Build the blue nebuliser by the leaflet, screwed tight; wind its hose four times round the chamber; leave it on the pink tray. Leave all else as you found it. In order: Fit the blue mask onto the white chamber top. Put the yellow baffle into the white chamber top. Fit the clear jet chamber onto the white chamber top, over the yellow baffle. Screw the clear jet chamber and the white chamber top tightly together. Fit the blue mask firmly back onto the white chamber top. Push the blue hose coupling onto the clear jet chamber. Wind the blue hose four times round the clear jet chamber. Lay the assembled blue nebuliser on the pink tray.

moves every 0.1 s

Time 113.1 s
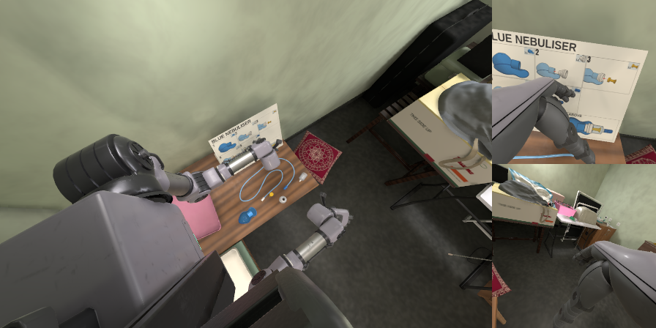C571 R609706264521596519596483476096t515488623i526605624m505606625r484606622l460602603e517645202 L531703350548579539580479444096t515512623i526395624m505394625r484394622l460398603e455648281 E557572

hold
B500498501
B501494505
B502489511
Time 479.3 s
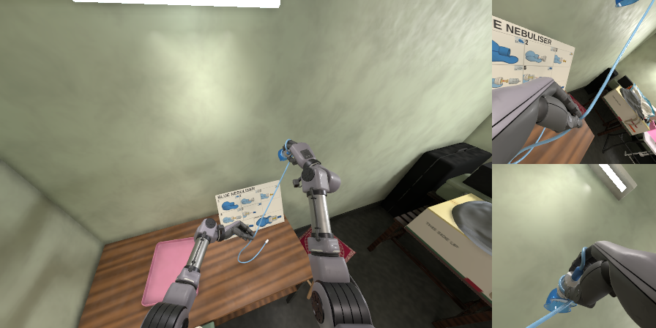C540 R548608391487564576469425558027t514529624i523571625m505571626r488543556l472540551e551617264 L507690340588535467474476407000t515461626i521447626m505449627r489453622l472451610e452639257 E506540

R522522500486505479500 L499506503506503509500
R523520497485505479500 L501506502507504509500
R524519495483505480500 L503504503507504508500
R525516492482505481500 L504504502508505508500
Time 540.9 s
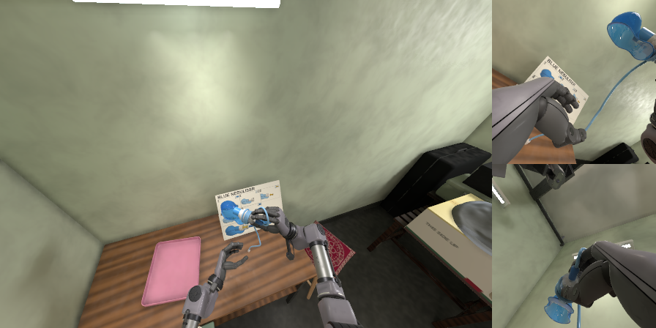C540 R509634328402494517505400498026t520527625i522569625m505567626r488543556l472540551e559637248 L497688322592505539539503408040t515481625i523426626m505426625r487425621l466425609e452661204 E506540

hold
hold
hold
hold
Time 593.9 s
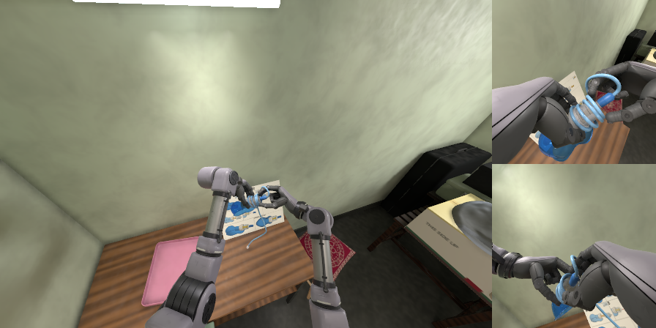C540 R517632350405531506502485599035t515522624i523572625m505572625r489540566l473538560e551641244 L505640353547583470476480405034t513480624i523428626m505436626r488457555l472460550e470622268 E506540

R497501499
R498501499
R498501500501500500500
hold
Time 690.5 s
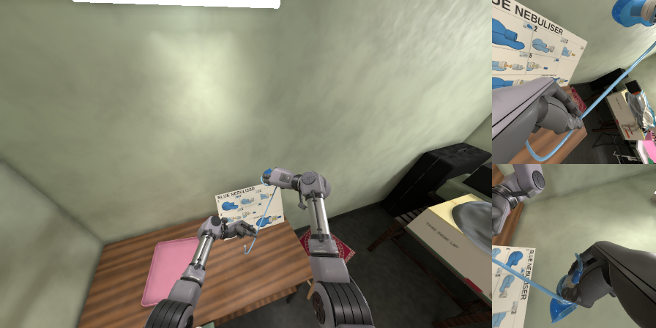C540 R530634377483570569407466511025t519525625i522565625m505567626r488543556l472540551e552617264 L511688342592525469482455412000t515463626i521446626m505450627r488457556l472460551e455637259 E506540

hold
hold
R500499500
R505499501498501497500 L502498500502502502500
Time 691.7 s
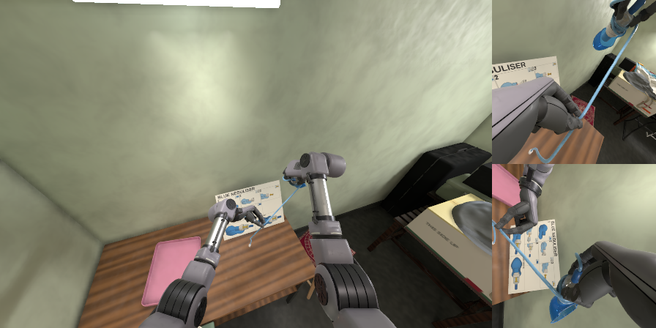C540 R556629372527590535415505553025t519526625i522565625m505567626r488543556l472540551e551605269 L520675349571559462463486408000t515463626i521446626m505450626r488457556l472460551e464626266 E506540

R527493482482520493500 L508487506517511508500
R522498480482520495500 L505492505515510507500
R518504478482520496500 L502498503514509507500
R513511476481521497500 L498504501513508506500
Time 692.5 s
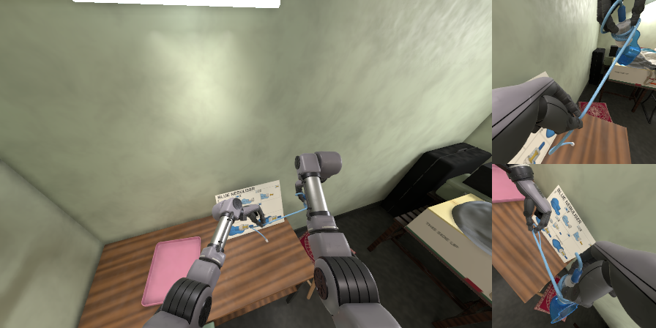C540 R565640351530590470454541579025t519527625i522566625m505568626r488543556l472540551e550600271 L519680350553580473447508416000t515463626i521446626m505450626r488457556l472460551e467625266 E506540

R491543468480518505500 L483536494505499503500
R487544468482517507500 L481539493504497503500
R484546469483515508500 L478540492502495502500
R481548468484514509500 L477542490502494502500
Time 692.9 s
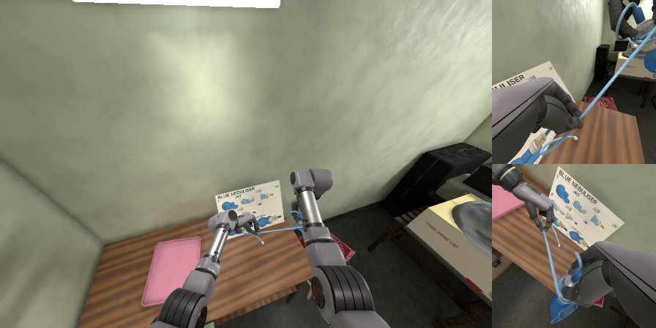C540 R558658338512583445468556576025t519527625i522566626m505568626r488543556l472540551e550607269 L513695347552583479450509414000t515463626i521446626m505450626r488457556l472460551e464631262 E506540

R479546469485512510500 L476541490501494502500
R478546469486512512500 L475540489501493503500
R477544470487511512500 L474538489500492502500
R478539472489510512500 L475533490500492502500
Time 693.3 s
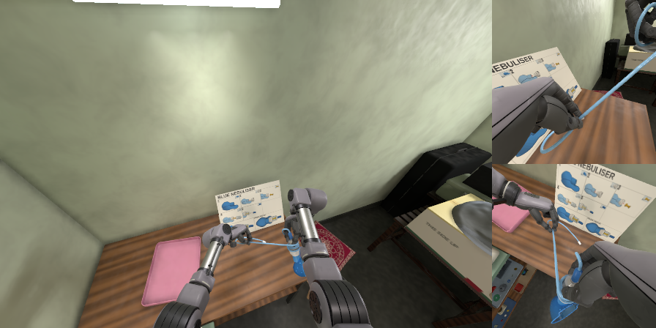C540 R548676326490572431471564571025t519527625i522566626m505569626r488543556l472540551e550616264 L504710343551584484458508410000t515463626i521446626m505450626r488457556l472460551e460637257 E506540

R477534474490509513500 L475529492500493501500
R480529476491509513500 L478524493500494501500
R483523480492508511500 L482519495500495501500
R488515485494505509500 L486513497501496501500
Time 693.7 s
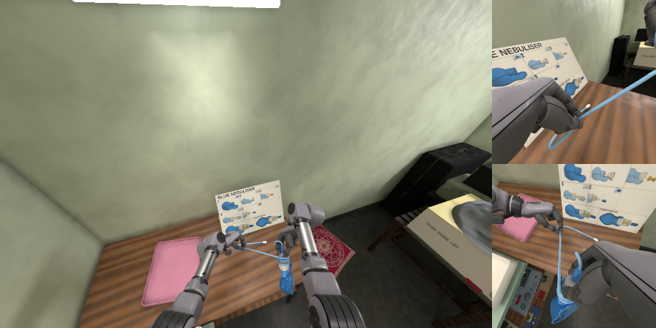C540 R539686318471562427470567568025t519528625i522567626m505569626r488543556l472540551e550625259 L497719340551585487465507407000t515463626i521446626m505450626r488457556l472460551e457641254 E506540

R494507492496502505500
hold
R501500498t500534485i498479493m500479491
hold
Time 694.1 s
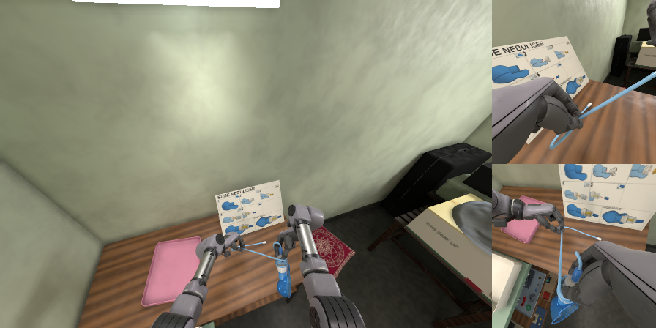C540 R538687317469560426469567567025t519528625i522567626m505569626r488543556l472540551e550625259 L496720340551585488465508406000t515463626i521446626m505450626r488457556l472460551e456642253 E506540

hold
hold
R501500497504503504500
R502500496509506507500
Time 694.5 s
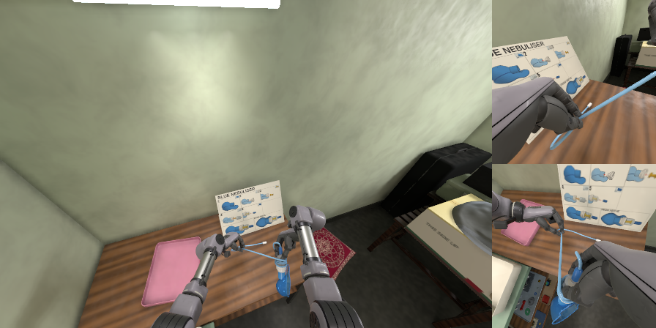C540 R538687317465562430470563571025t519528624i522567626m505570626r488543556l472540551e551628257 L496720340551585488465508406000t515463626i521446626m505450626r488457556l472460551e456642253 E506540

R503501494512507509500
R503500495512507509500
R503499495512507509500
R503500494512507509500
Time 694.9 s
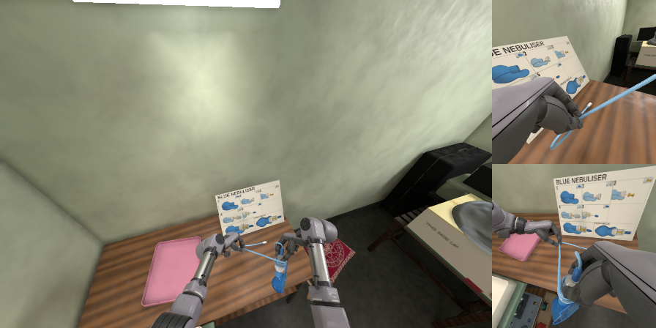C540 R539687316452569446472546584025t519528624i522567626m505570626r488543556l472540551e553641244 L496720340551585488465508406000t515463626i521446626m505450626r488457556l472460551e456642253 E506540

R503500493512507509500
R503500493512507509500
R504500493512507509500
R504500493511507508500
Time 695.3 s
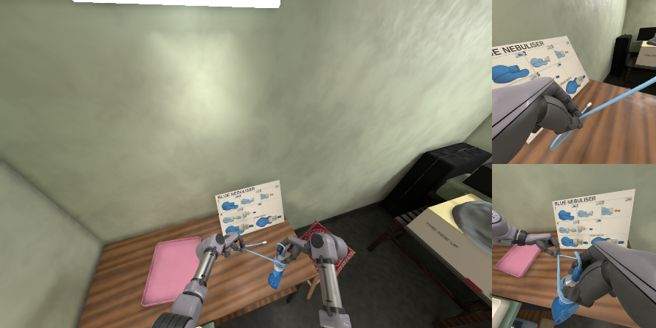C540 R539687315439571465478527594025t518528624i522567626m505570626r488543556l472540551e557650232 L496720340551585488465508407000t515463626i521446626m505450626r488457556l472460551e456642253 E506540

R503500495507504506500
hold
hold
R501500498
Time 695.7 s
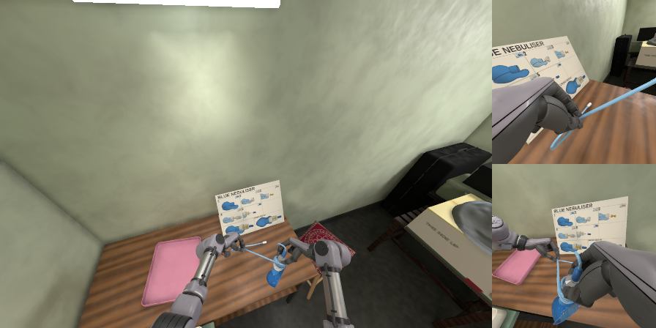C540 R539687315436571470479522595025t518528624i522567626m505570626r488543556l472540551e559652227 L496720340551585488465508406000t515463626i521446626m505450626r488457556l472460551e456642253 E506540

hold
hold
R503499496500507501500
R504499493500514501500
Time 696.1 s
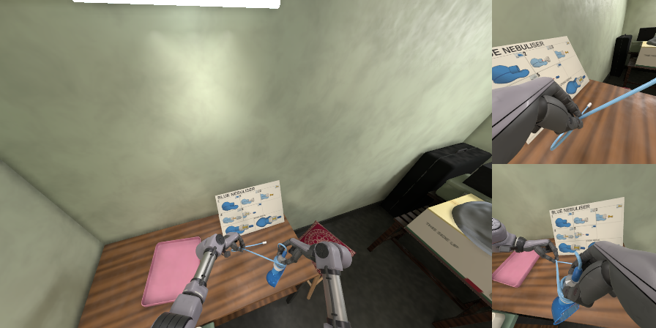C540 R540687315434571475486521597025t518528624i522567626m505570626r488543556l472540551e558653226 L496720340551585488465508407000t515463626i521446626m505450626r488457556l472460551e456642253 E506540

R505500490500518501500
R504499492499518501500
R504498493499518502500
R504498493499517502500
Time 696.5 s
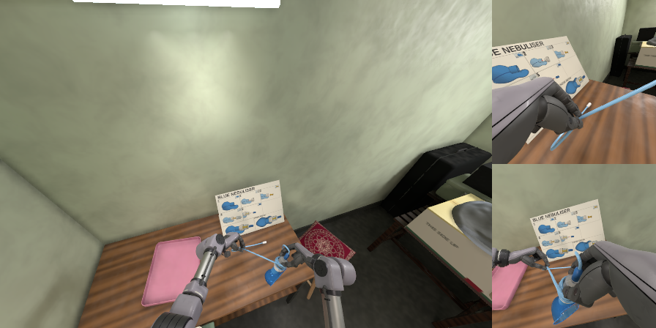C540 R541687313429570493511521597025t518528624i522567626m505570626r488543556l472540551e555658215 L496720340551585488465508407000t515463626i521446626m505450626r488457556l472460551e456642253 E506540

R504499494499510501500
R502499497499504501500
hold
hold
hold
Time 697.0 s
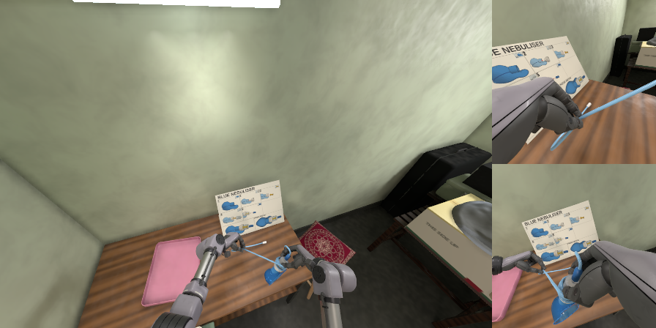C540 R541686313428570498518521596025t518528624i522567626m505570626r488543556l472540551e552659211 L496720340551585488465508407000t515463626i521446626m505450626r488457556l472460551e456642253 E506540

R503498497499498500500
R505496495498498500500
hold
hold
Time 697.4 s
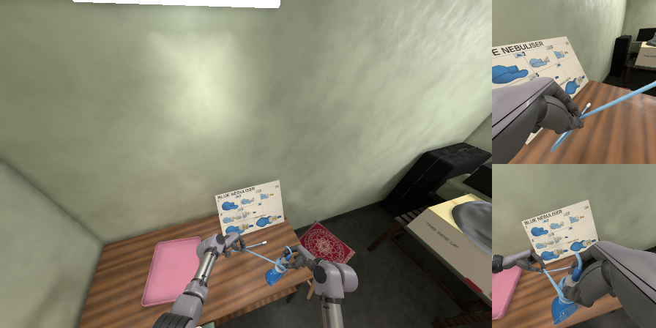C540 R542686312429570497518522596025t518528624i522567626m505570626r488543556l472540551e553659211 L496719339552585488465508407000t517463626i521447626m505451626r488457556l472460551e456642253 E506540

R502498498499498501500
hold
hold
R503497498499498501500 L495501502
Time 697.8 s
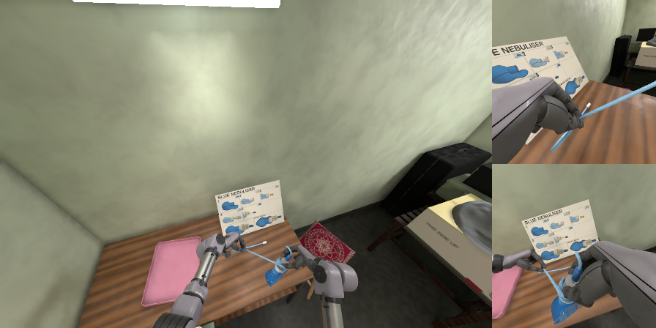C540 R542686312429570497518523596025t518528624i522567626m505570626r488543556l472540551e553659211 L496719339552585488465508407000t517463626i521447626m505451626r488457556l472460551e456642253 E506540

R504492496495495502500 L499497500502501497500
R506486494491491504500 L504492498504503493500
R508478495489488506500 L510486498506504490500
R508472497488485508500 L515481499507504488500
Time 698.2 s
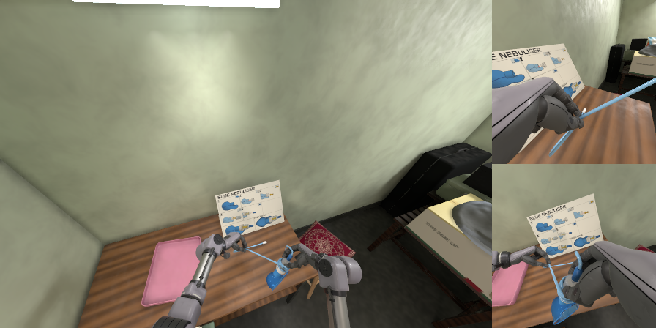C540 R543681310427567484509532594025t518529624i522567626m505570626r488543556l472540551e558657216 L500716338558581489463515408000t517463626i521446626m505451626r488457556l472460551e455644251 E506540

R505466501490483511500 L516475503506503486500
R501463505494483514500 L513471507505502485500
R497463506498484516500 L508470508503501486500
R493466507500485518500 L503472507500500487500
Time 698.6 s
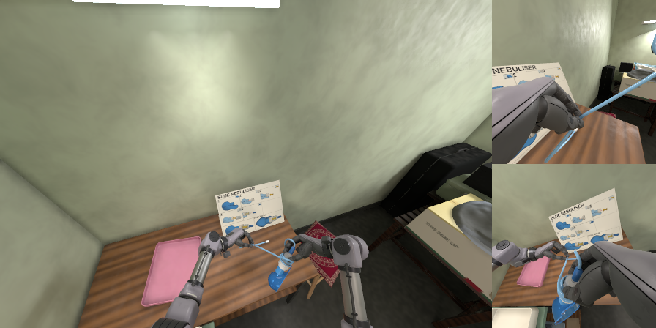C540 R543667311423552463483539591025t517529624i522567626m505570626r488543556l472540551e568651228 L507704340572569492463528411000t517463626i521446626m505451626r488457556l472460551e454644251 E506540

R490472505502486520500 L499477505498499488500
R488477504503488521500 L497480505497499489500
R487484500503490521500 L497485502496499490500
R486487498503492522500 L496487502496499491500
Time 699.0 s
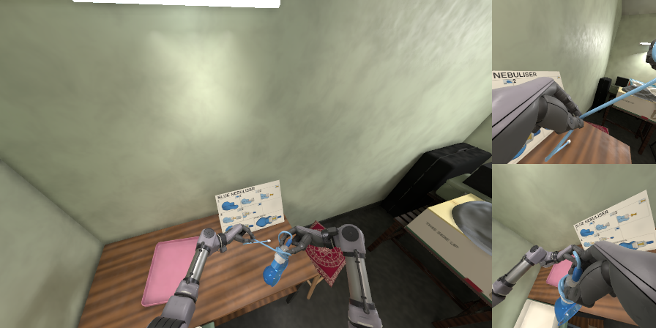C540 R538657313419534453460527588025t516529624i522567626m505571627r488543556l472540551e572646235 L508696341582557490468529410000t517463626i521446626m505451626r488457556l472460551e451644251 E506540

R483490496504493523500 L495488501496498491500
R483492496504495522500 L495489501496498491500
R483493496504496521500 L496492500496498492500
R484493497503497519500 L496493500496499493500
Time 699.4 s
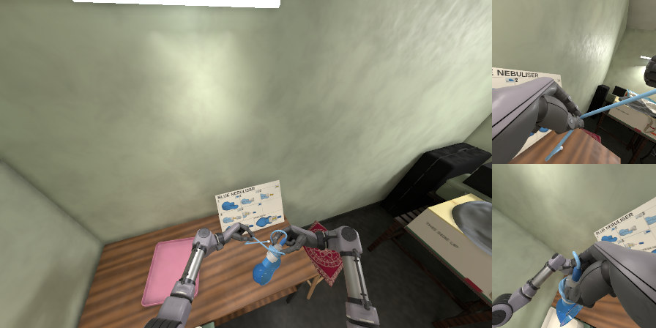C540 R531653312415513449449509586025t515529624i522567626m505571626r488543556l472540551e571645236 L507691341588546488473527408000t517463626i521446626m505451626r488457556l472460551e449645251 E506540

R486493498503498517500 L497494500497499494500
R489494500503499514500 L497496500497499495500
R494496500 L498498500
R497497499501499504500
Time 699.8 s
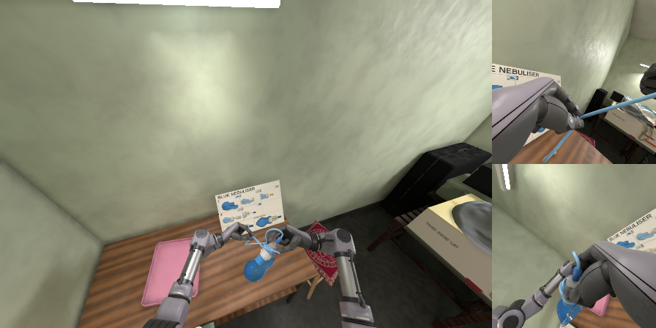C540 R527651312415501448448497585025t514528624i522566626m505571626r488543556l472540551e569645237 L506689340591540487476525406000t517463626i521446626m505451626r488457556l472460551e448645251 E506540

hold
hold
hold
R498499498500499503500 L499500501500499499500
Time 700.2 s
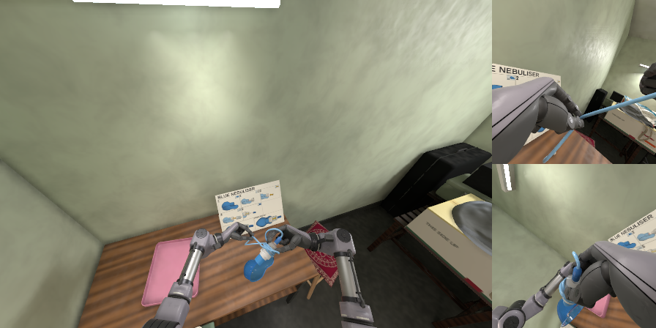C540 R527651312415501448448497585025t514528624i522566626m505571626r488543556l472540551e569645237 L506689340591540487476525406000t517463626i521446626m505451626r488457556l472460551e448645250 E506540

R494499497501499507500 L497498500499498497500
R489499496502500511500 L495497499498498494500
R484498495503501516500 L495495499497498492500
R483496497504502518500 L497492500496498492500
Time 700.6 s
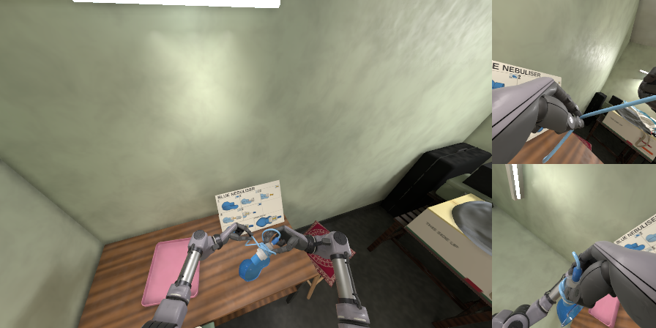C540 R523650312414492449450488586025t514528624i522566626m505571626r488543556l472540551e567646236 L505687340594533488479524405000t517463626i521446626m505451626r488457556l472460551e447646250 E506540

R483493499505503519500 L498491499496498492500
R484491502506505519500 L499491498496499492500
R486490505507507519500 L498492497497500492500
R489487508507509518500 L499491497497501493500
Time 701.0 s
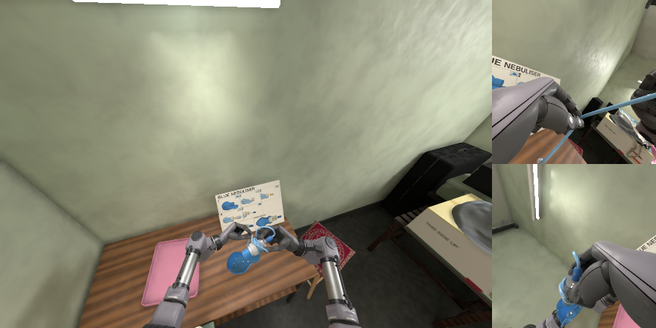C540 R517647313415475454461470587025t514528624i522566626m505570626r488543556l472540551e563646237 L505683339597522487482521404000t517463626i521446626m505451626r488457556l472460551e446647248 E506540

R491484511508510517500 L499490497497502493500
R494482513509511515500 L500487496498502493500
R496479516509513514500 L501484497499503493500
R499479516508514512500 L503483496500504493500
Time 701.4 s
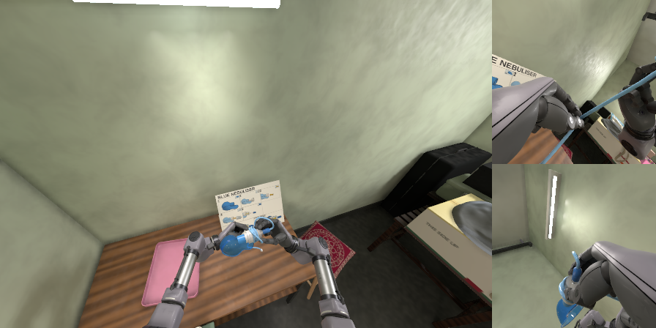C540 R514639319415463463483453587025t514527624i522566626m505570626r488543556l472540551e559644240 L505678337598513484481520404000t517463626i521446626m505451626r488457556l472460551e445647248 E506540

R501479515508513511500 L504482496500504493500
R503479515508512509500 L505481496500504493500
R505481513507510506500 L505483495501504494500
R506484512506508505500 L505484496501504495500
